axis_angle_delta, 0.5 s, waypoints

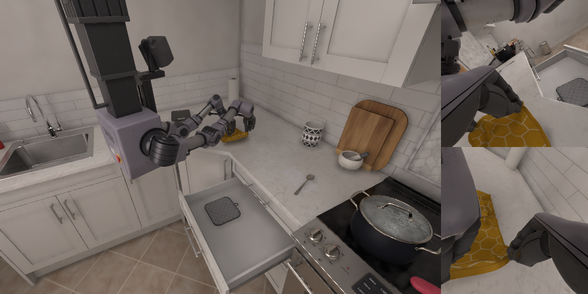R 741 -21 377, 0 0 -100, 85 52 0, 0, tips 13 41 125, 20 48 125, 5 52 127, -11 47 122, -28 48 109. L 606 18 379, -8 -29 -95, 10 95 -29, 0, tips 13 -43 125, 20 -48 125, 5 -49 126, -11 -47 122, -28 -48 110. Base. Camera -238 -872 1052, 55 64 -53, 75 -67 -3

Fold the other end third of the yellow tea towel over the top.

right position: 0.1 0.3 0.1; rotation: 0.87 -0.43 0.24 0.1; thumb: 0.4 2.3 -0.9; index: -0.1 -1.1 -0.5; middle: 0.0 -0.8 -0.4; ring: 0.0 0.0 0.0; little: 0.0 0.0 0.0
left position: 0.1 0.3 0.1; rotation: 0.87 -0.41 0.27 0.1; thumb: 0.4 -2.2 -0.9; index: -0.1 1.1 -0.5; middle: 0.0 0.6 -0.3; ring: 0.0 0.0 0.0; little: 0.0 0.0 0.0
base: 3.1 11.8 0.0
